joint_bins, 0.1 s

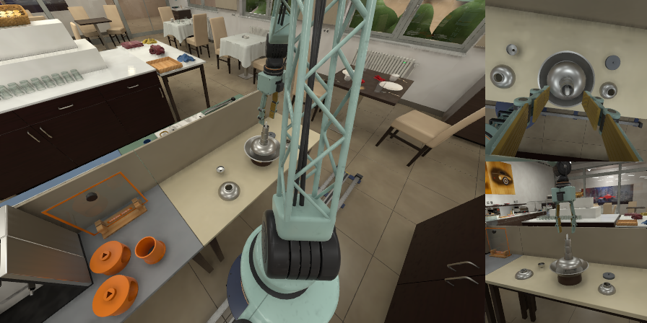R joints 45 28 113 0 38 -45, 512 -484 1109, 1 -1 -100, 0 -100 1, 76. Torso joints 208. Camera 36 156 1634, 48 -45 -76, -69 -73 0

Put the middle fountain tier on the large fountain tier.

125 124 133 128 127 131 110 128
